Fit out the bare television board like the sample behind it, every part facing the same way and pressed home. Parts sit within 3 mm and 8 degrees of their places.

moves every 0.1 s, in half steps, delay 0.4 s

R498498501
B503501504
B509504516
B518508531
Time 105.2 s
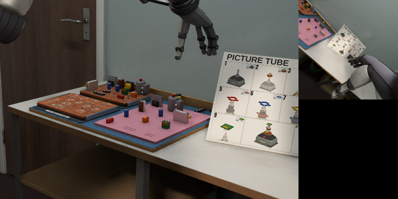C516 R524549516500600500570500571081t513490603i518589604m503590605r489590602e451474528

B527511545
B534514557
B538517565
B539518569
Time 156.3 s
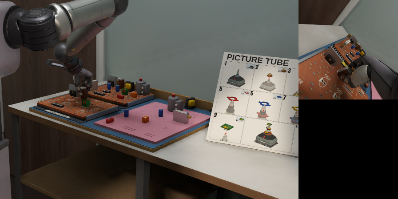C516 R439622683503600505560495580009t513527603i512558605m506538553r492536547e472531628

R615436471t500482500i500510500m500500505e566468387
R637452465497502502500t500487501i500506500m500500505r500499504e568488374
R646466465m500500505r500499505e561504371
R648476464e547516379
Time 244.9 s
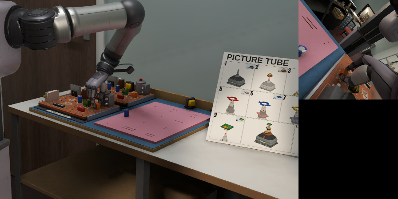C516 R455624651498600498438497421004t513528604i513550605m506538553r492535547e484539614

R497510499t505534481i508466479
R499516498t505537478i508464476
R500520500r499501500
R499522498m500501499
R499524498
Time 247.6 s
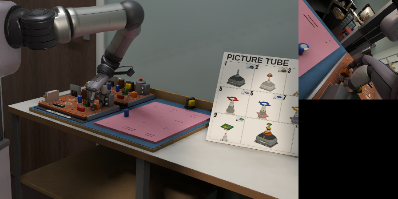C516 R456626651498600498438497421013t512522603i512559605m506537556r491535550e484540615

R497436499e501442497
R498438501t500501500e501444497
R499448498m500500501e500450500
R499462498e499458503
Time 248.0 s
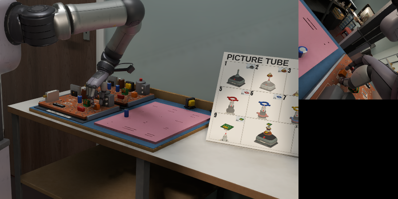C516 R456622651498600498439497421015t512520605i513558605m505537560r491534555e484536615

Re499474503
hold
R498498501
hold
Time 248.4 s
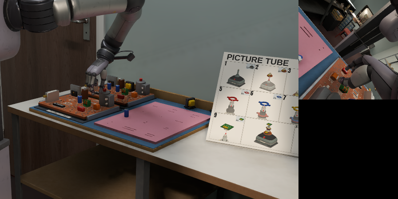C516 R455612651498600498439497421014t513521605i513558605m505537562r491534555e484526614

hold
hold
B499499500
B495490500
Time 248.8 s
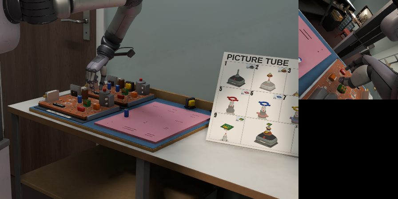C516 R456609651498600498438497421014t512521605i513558605m505537562r491534555e484523615

B489477499
B484467499
B484467499
B488475499
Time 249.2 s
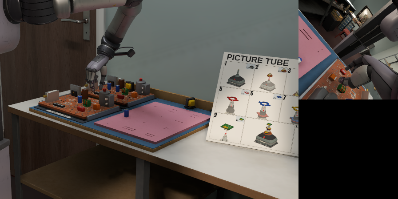C516 R456608651498600498438497421014t512521605i513558605m505537562r491534555e484523615

hold
hold
hold
hold
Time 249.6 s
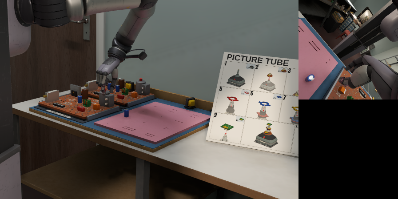C516 R466608641498600498438497421014t512521605i513558605m505537562r491534555e494523605

hold
hold
hold
hold
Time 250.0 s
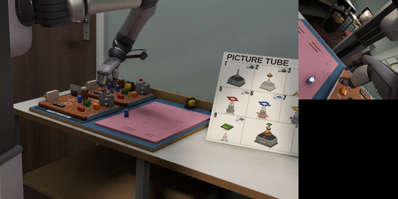C516 R467608640498600498438497421014t512521605i513558605m505537562r491534555e496523603

R506490503499496498500t500495500i500505500
R522482506498488497500t500491500i500509500
R554476512496472493500
R583478523496456489500
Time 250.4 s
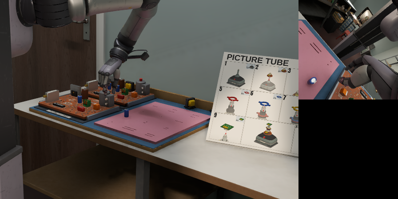C516 R468608640498600498438497421014t512521605i513558605m505537562r491534555e496523603

R613482531494442485500
R631488537494432482500
R643492539495424480500
R648496538498422478500
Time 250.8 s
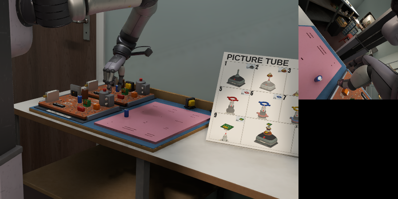C516 R474606641501600497447498415025t512514605i513566605m505537562r491534555e495522604

R650502537500422477500
R650508537505420476500
R651514536507420477500
R653518535508420479500
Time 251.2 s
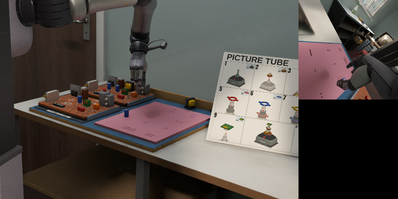C516 R498604648512599497487498401027t512512605i513567605m505537562r491534555e491522610

R651528536511422480500
R646538535512424481500
R634552530513430483500
R617564526513438487500
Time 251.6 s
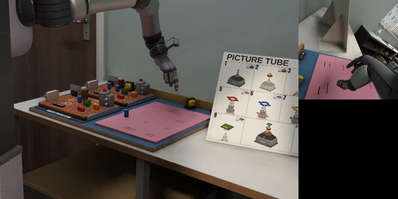C516 R526606655524597509534500406027t512512605i513567605m505537562r491534555e489524613

R585566517511456491500
R551560512508472493500
R524544505
R507530500503494498500
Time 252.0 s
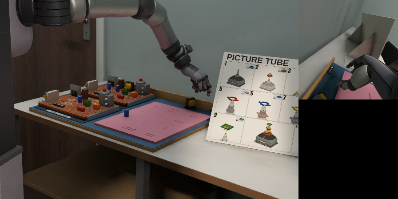C516 R552613662526593527572500430027t512512605i513567605m505537562r491534555e491531611

hold
hold
R497500499
hold
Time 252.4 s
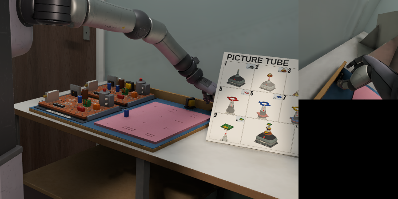C516 R561623664524591534582500443027t512512605i513567605m505537562r491534555e489547611

hold
R498498501t500502500
R498500501t500501500i500498500
R497500502500502500500
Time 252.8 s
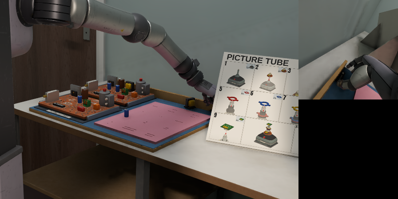C516 R561625664524591535583500444027t512512605i513567605m505537562r491534555e488549611

R498500501
R498500501499502498500
R498502501499502498500
R496502500
